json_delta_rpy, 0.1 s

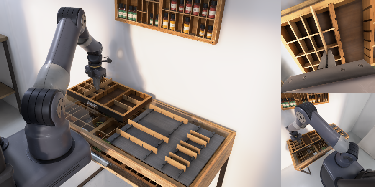R 562 280 47, 0 0 -100, 0 -100 0, 3. Base. Camera -343 -670 780, 70 50 -51, 60 -80 3

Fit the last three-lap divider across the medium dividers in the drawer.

{"arm": {"position": {"x": 0.4, "y": -0.1, "z": -4.1}, "grip": 0.00}}
